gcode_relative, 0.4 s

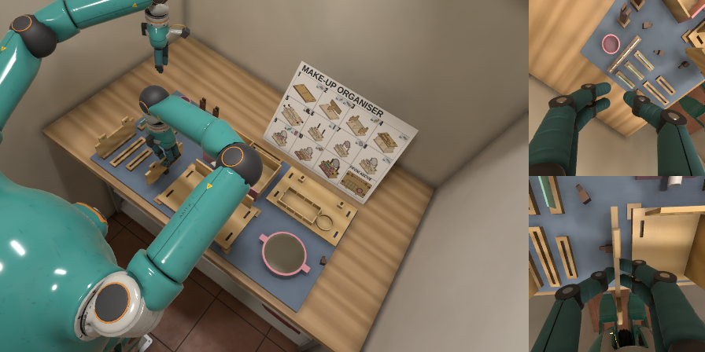R 440 32 115, 0 -5 -100, 1 -100 5, 0, tips 0 -8 144, 12 8 146, -12 8 146. L 621 200 245, 0 1 -100, -78 -63 0, 16, tips 0 17 145, 12 -16 146, -12 -16 146. Base. Camera 21 -417 1020, 52 17 -84, 55 -81 17

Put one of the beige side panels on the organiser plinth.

T1 G91 G1 X1.9 Y-38.4 Z-9.9
T2 G91 G1 X0.0 Y0.0 Z0.0 A0.0 B0.0 C0.0 S16.3
